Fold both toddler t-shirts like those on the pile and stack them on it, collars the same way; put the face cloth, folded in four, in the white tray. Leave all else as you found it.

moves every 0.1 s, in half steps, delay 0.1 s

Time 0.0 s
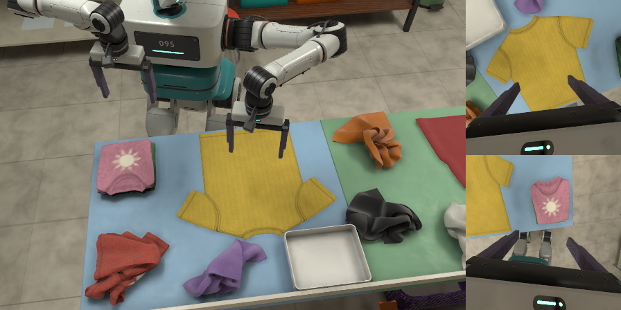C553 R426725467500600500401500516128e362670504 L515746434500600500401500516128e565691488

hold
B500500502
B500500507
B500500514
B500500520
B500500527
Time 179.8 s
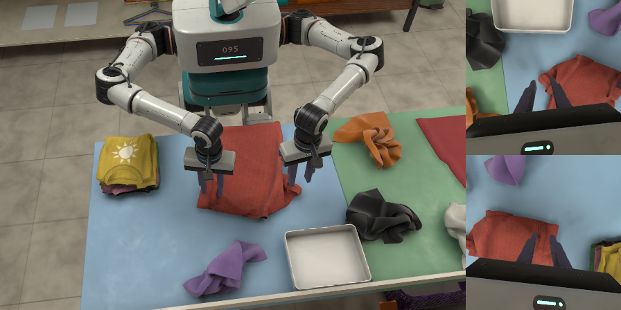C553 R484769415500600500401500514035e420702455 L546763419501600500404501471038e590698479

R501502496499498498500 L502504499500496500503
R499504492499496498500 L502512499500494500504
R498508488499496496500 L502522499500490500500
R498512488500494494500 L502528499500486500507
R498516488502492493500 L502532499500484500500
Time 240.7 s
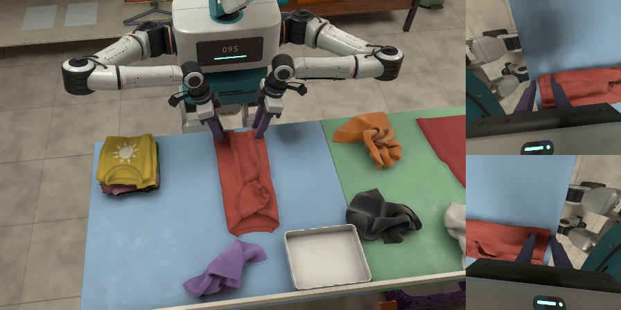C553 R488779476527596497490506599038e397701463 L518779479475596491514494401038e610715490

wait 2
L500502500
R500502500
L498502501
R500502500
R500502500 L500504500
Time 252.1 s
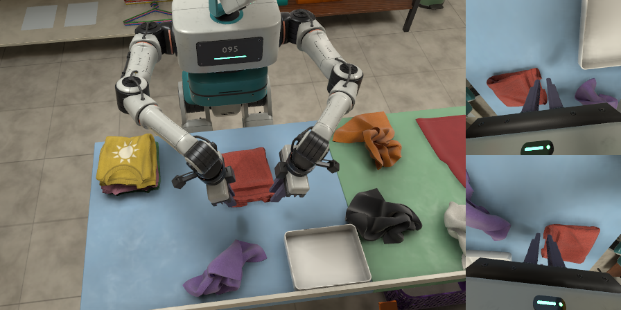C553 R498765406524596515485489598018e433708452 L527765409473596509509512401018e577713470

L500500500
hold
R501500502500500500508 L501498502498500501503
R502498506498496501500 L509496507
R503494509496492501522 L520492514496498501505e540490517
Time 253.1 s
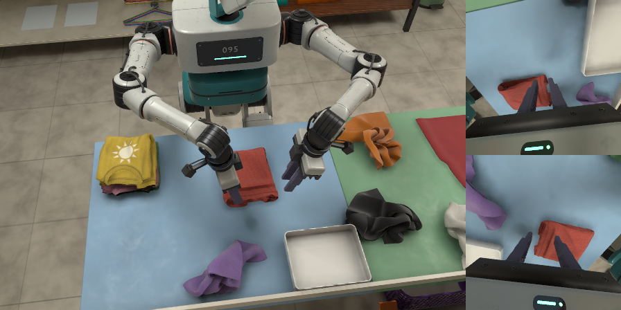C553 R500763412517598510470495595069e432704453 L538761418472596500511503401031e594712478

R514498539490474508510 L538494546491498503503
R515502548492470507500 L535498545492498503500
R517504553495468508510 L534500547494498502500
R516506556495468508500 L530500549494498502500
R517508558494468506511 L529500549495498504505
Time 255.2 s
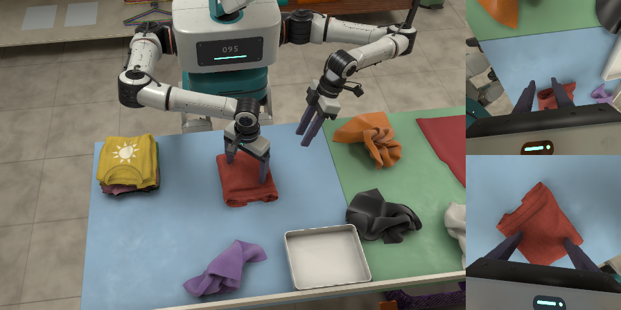C553 R508777438500600500421500561110e435703453 L551761457468592478518483403043e627717519

R500504500
R500504500
R500504500
R500504500
R500504500
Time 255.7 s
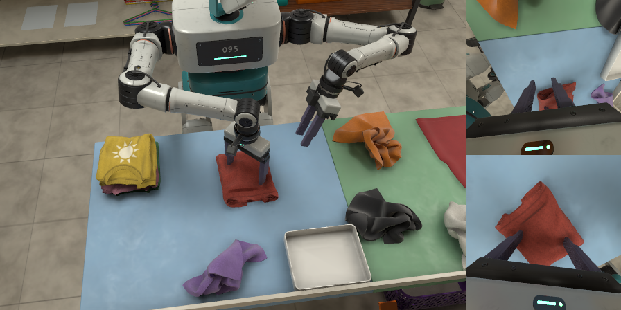C553 R508778438500600500421500561110e435703453 L551761457468592478518483403043e627717519

R500504500
R500504500
R500504500
hold
hold
hold
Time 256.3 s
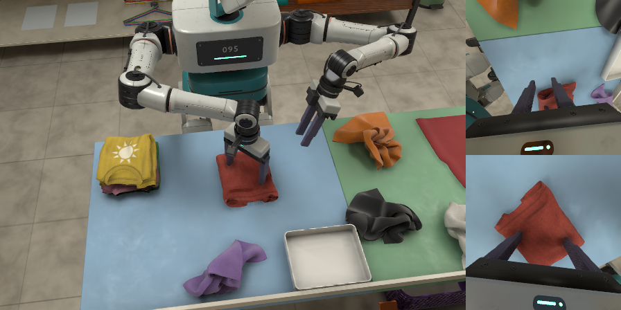C553 R508778438500600500421500561110e435704453 L551761457468592478518483403043e627717519

hold
R500504500
hold
R500504500500502500500
R500504500500510500500
R500504500500520500500
R500504500500532500500
R500504500499544498500
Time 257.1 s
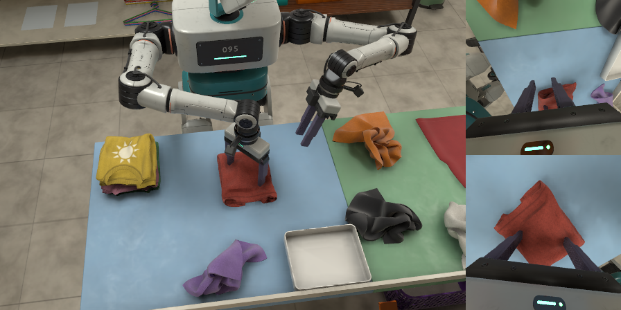C553 R508779438500600500426500567110e435704453 L551761457468592478518483403043e627717519

R502504499499554498500
R500504500500562500500
R500504500500564500500
R500504500500566500500
R500502500500566500500
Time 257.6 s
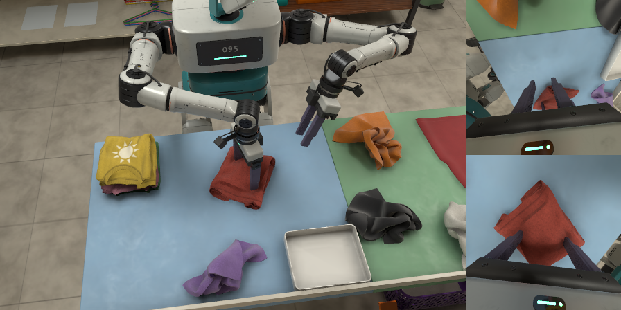C553 R508779438500600500468500595110e435702454 L551761457468592478518483403043e627717519

R502502499500566500500
R502504499500564500500
R500504500500564500500
R500504500500562500500
R500502500498556501500
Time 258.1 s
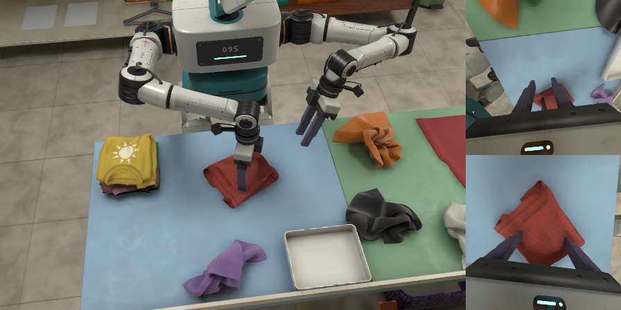C553 R508779438500600500533500594110e436700454 L551761457468592478518483403043e627717519

R500502500498546501500
R500504500500536500500
R500504500500522500500
hold
R500504500
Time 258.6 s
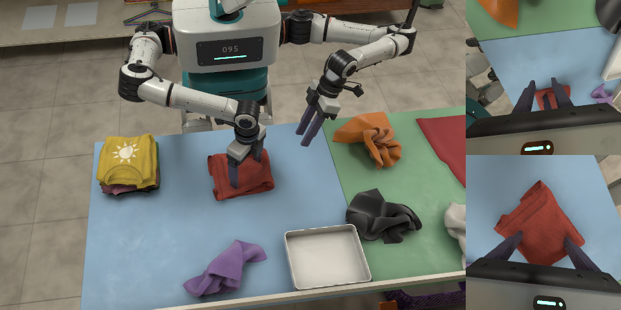C553 R508779438500600500561500579110e436699455 L551761457468592478518483403043e627717519

R500504500500500500500
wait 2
R500504500500502500500
R500504500500512500500
R500504500500524500500
R500504500500538500500
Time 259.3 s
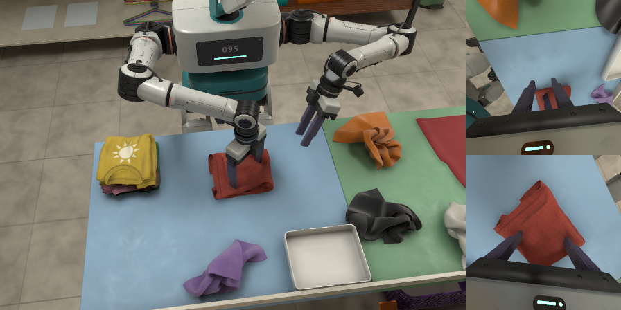C553 R508779438500600500566500575110e436699455 L551761457468592478518483403043e627717519

R500504500501548502500
R500502500501556502500
R500502500500562500500
R500504500500566500500
R498504501500566500500
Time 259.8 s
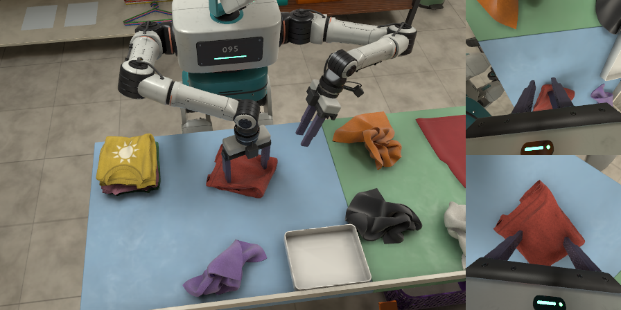C553 R508779438500600500594500535110e437697455 L551761457468592478518483403043e627717519

R498504501500564500500
R500504500500566500500
R500502500501566502500
R500502500501564502500
R500504500500560500500
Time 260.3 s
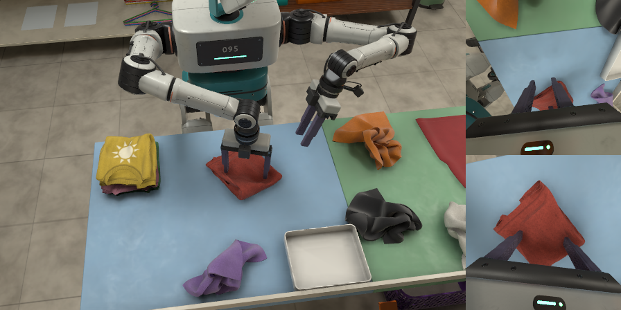C553 R508779438500600500597500475110e437694457 L551761457468592478518483403043e627717519

R500504500500552500500
R498504501500542500500
R500504500500532500500
R500504500501518502500
hold
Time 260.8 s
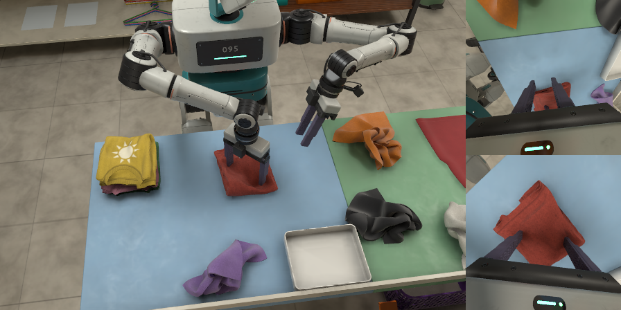C553 R508779438500600499580500440110e438691458 L551761457468592478518483403043e627717519

hold
hold
hold
R499488503502502499500 L496500501500500500503
R499470503 L491500503502500499504
R498452501 L483502506
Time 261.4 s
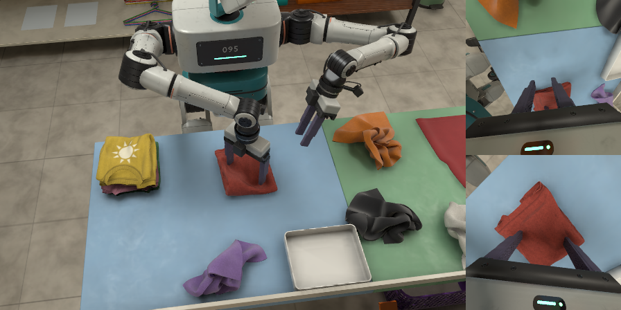C553 R508777438500600500579500438110e439691458 L550761457468592479518484403043e627717519

R497444503499504498493 L477502508502498499506
R494456506499512498494 L472504510503498497500
R490476508499518496483 L469504509503498497500e489484474
R483490512496526495500 L467506508503498497500e485484469
R477494519496532495479 L463506509
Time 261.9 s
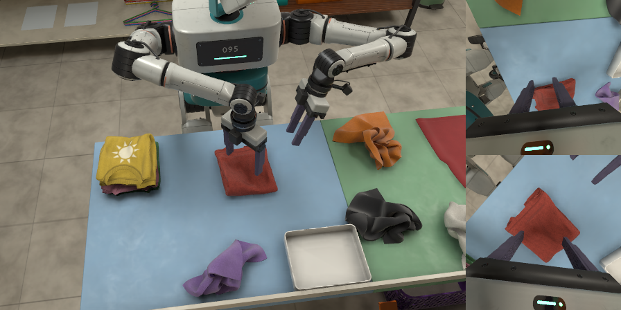C553 R506766440502600499572498430103e435685460 L543762459471594480519486403049e625715514

R470496524496534495500 L459506511501500497500
R467498525496534495483 L459508511503498497503
R464498530496532495500 L458510509503498497500
R463498533496532495489 L458512507501498497500
R465500534494534494500 L455514506501498497500
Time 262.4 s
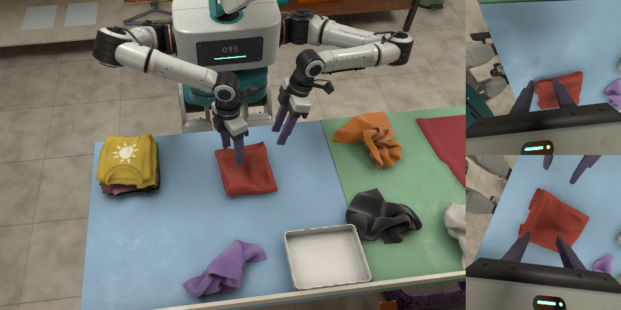C553 R498766447506600493546491412061e424679465 L532764462474595482520487403050e619712503

R470502534496534495494 L455516504501500497500
R474514535499528496500 L458522502501500497500
R480526533499522498496 L462526501501500497500
R487530528499516498500e505484513 L468524499499500498500
R490526521499512498500e516474520 L478520499499500498500
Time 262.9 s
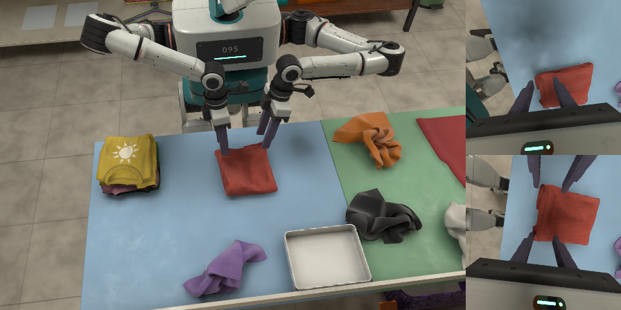C553 R490769456507599487520486403050e417673471 L521770462477596483520488403052e610712491

R493514511e512480515 L489512500
R499504503
hold
hold
R500506500 L500506500
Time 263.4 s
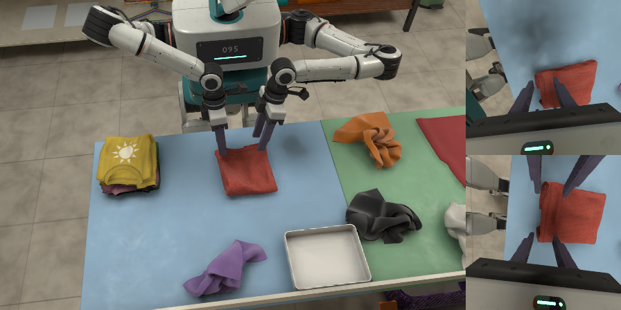C553 R490772458508599487516486402050e419669474 L519772462478596483520487403052e607712488

R500516500e514494503 L500514500
R500524500e524488508 L502522499
R502526499e528488507 L504526501
R502524499e525492504 L503524501
R500518500e518494504 L500518500
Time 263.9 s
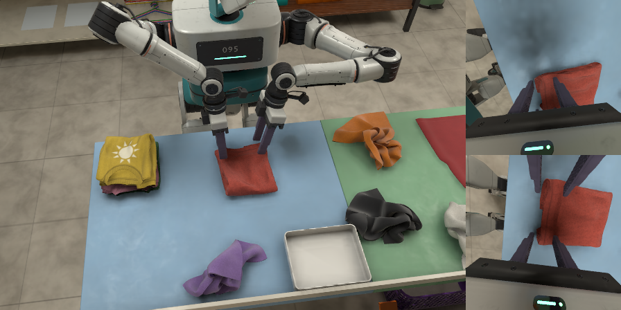C553 R490777458507599487517486402050e423667475 L519777462478596483520487403052e608715488

R500508500
R500502500 L500502500
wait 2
L500502500
R500502500
L500504500
R500502500
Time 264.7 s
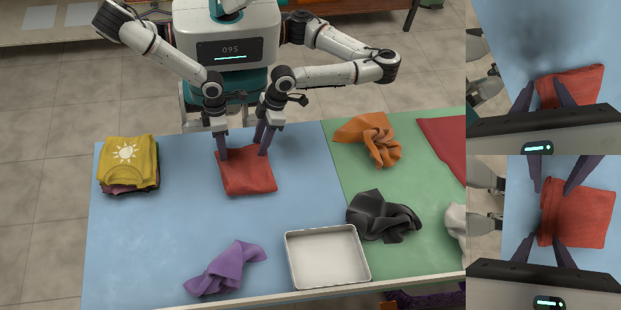C553 R490779458508599487516486402050e426667475 L519779462478596483520487403052e608716488

R500502500
R500504500 L500502500
L499504498
hold
hold
hold
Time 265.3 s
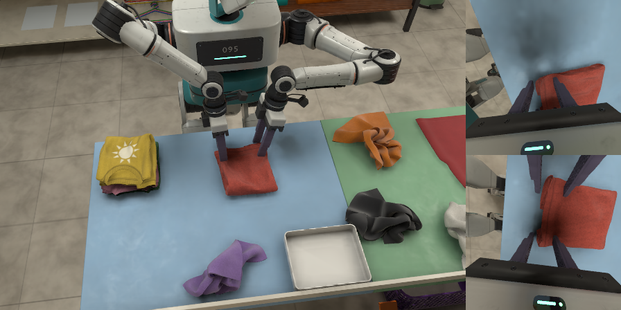C553 R490780458508599487516485402050e426667475 L519779462478596483520488403052e608716488

R501502496498500501493 L501502496498500501492
R503500490496500499500 L501502491496498499500
R502500489494500500485 L502502487493498498484
R502502489493500498500 L502502487491498499500
R501502491493500498492 L503502484489496500476
R501500491493500498500 L501500491492498501500
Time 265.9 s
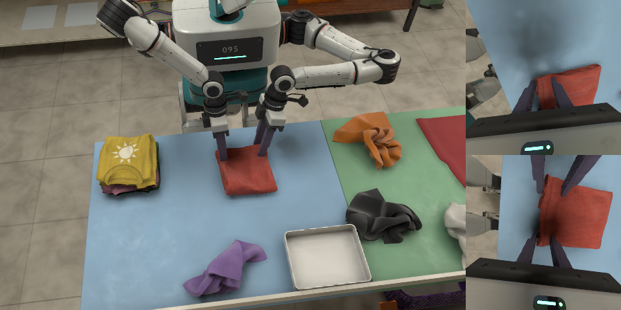C553 R490780455508598482516480403027e431662480 L519779460478595478521483404029e608716488

R502502493494502500493 L501502491494498500490
R501502491494502500500 L501502491493498498490
R501500491493500498492 L501500491493498498493
R501500491493500498500 L503500490493498498500
R502502495494500500493 L502504493493498498493
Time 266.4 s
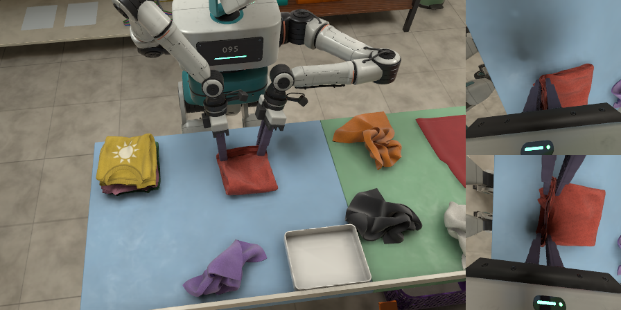C553 R491779453509597476515474405013e438657487 L520779458480594472523477406014e608716488

R501504497496500499493 L501504497496500499493
R499504498497500499500 L500504500498500501500
hold
L501506497
hold
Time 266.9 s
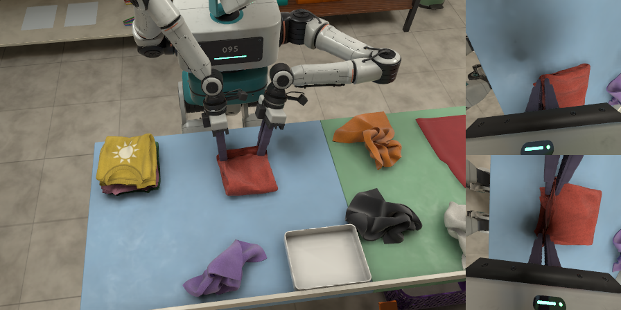C553 R491780453509595472515470406007e445655492 L520779457480592468524472407008e608716488

hold
hold
Re511498507 L500502500
R500498500501500502508 L501500502501500497507
R500494500 L501498502
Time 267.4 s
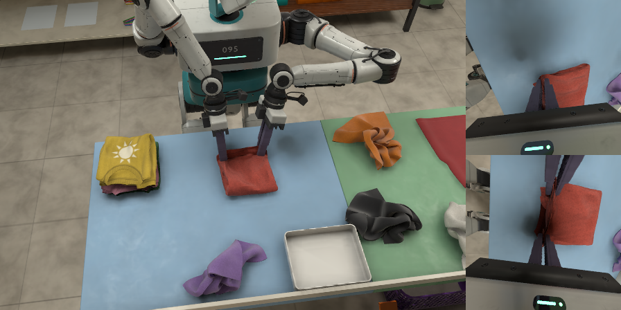C553 R491779453509595472515470406007e446654493 L520778457480592468524473407007e608716488

R500494500503500501513 L501496502502500499512
R502494499 L501494502502500499500
R502494499503500501500 L500494500
L500496500
hold
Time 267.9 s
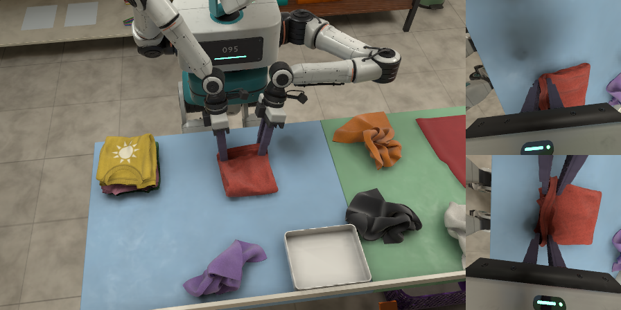C553 R491778453508596473516472405019e443655492 L520777457481593468523473407019e607715488

hold
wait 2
R499500509502500499500 L498500507502500499500
R497498516504500501500 L497498514504500501500
R494494524506500500500 L495496521507502502500
R494490530509498501500 L495494527509502501500
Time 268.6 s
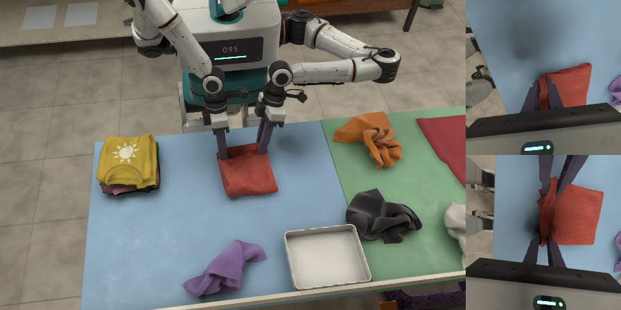C553 R490777455508597475515474405019e441654492 L520777459481594471523475406019e607715488

R494486536513498502500 L494490536513504500500
R492482537518498502500 L493484539515506501500
R495476527518496502500 L494478530515506501500
R497472516518496502500 L498474518513506502500
R500470506516498503500 L500470506511504502500
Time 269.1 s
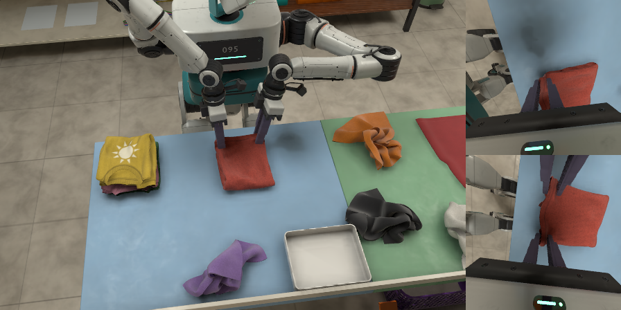C553 R489773463507599487518486403019e431656489 L518773467479596482520486403019e607713488

R503470501511500502500 L503468501511502500500
R504472499507500502500 L503472497506502500500
R501478497504500501500 L501478497504502501500
hold
R502498499
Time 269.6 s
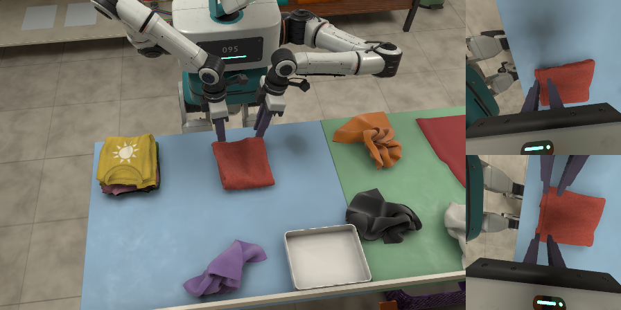C553 R489765464506600497519496402019e425658486 L519765468478597490517494402019e607710488

L500500500
hold
R499500498500500500503 L499500498500500500503
R502498489 L502498489503500501500
R504494475503502501509 L506496475504502501509
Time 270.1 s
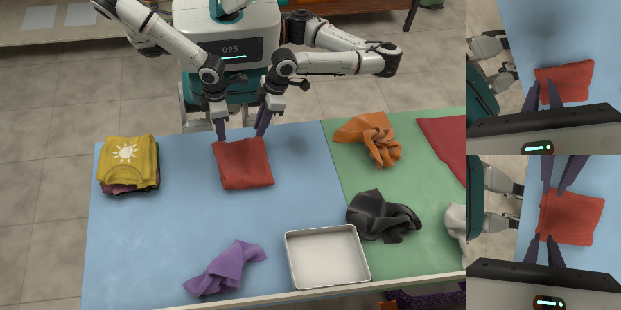C553 R489765463506600497519496402019e425658486 L519765468477597490517494402019e607710488

R507492461504502501500 L510496458506504500500
R511492449506502500506 L511494447509504501507e493504492
R512494440509504501500 L512494438511504500500e487500488
R512496434509504501505 L513496429511504500504
R514500427507502502500 L512500423509504501500
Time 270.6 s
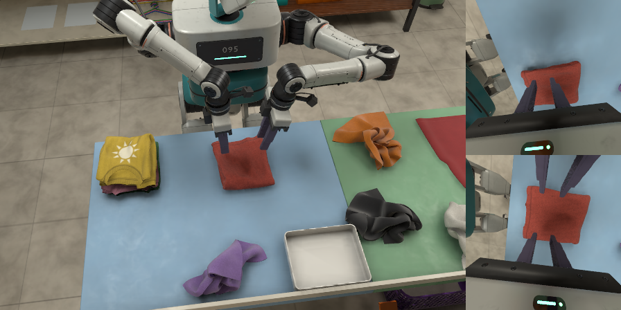C553 R492763450505600503516503401040e427663479 L521763454477597499513503401039e605711486

R514502422507502502504 L512502421507502502504
R514504422507502502500e525550452 L512504423507502502500
R514506427506502500500e520558450 L511506426506502500500
R512508438506500500500e522552460 L508510440506500500500
R506512453504500501500e524540472 L505512456504500501500
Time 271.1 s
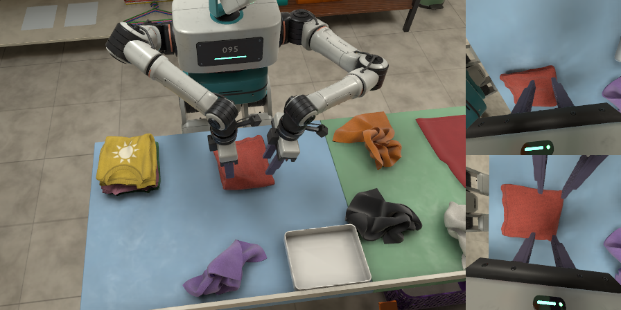C553 R496764430504599511515511402044e433676466 L525764433475597509511512401043e596713479

R506520470504500501500e513536478 L504520471503500501500
R503526484503500501503e503536480 L503524484502500499503
R501518491 L500518494
hold
hold
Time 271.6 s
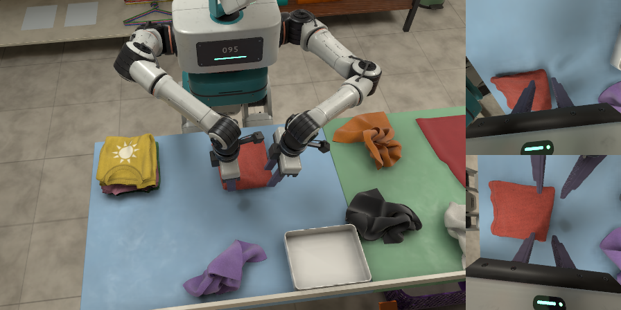C553 R497768424503599515515514402047e437686460 L525769428475596512510515402044e591716476

hold
hold
hold
R501506502 L500506500
R499514503 L501514502
R499524503 L499522504
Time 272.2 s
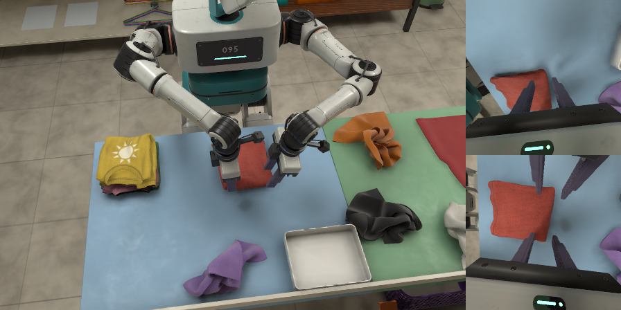C553 R497769424503599514515514402047e437686460 L525770428475596511511514402046e591716476

R499528503 L499528504
R499530504 L499530504
R499530503 L499530504
R499526503 L499524503
R499518503 L499518503
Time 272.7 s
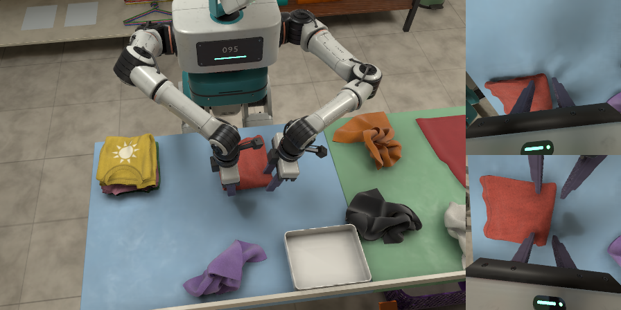C553 R496777425503599514515514402047e436689459 L525778429475596511511514402046e593720476

hold
R500502500
L500500500
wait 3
R500502500 L500502500
R501504502 L500504500
L498504501
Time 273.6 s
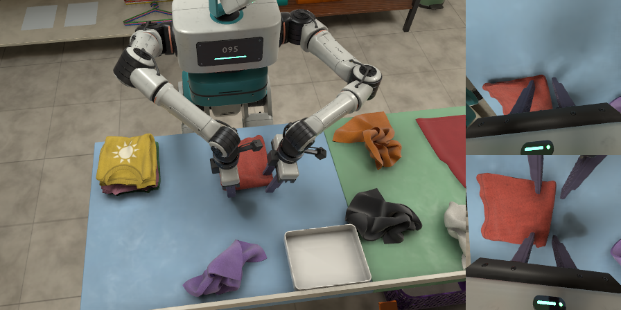C553 R496779425503599514515514402047e436689458 L525779429475596511511514402046e593720476

R500502500
R500504500 L498504501
hold
R500504500
R500504500
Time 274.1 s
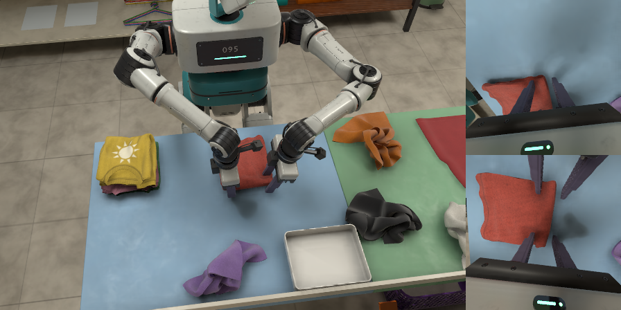C553 R496779425503599514515514402046e436690458 L525779429475596511511514402046e593721476

hold
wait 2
R499502503502500499492 L499504503501502502492
R498502507 L497504510503502501500
R500500511504500501485 L497504514506502500484
R498500511504500501500 L497504516506502500500
